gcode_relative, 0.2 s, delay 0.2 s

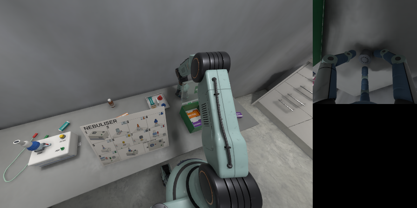R 554 -148 30, -8 -23 -97, 98 17 -13, 50, tips 0 -33 147, 29 16 146, -29 17 147. Base. Camera 42 196 730, 56 -11 -82, -20 -98 0

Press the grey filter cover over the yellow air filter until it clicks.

G91 G1 X-0.1 Y-0.1 Z-0.3 A0.0 B0.0 C0.0 S49.9
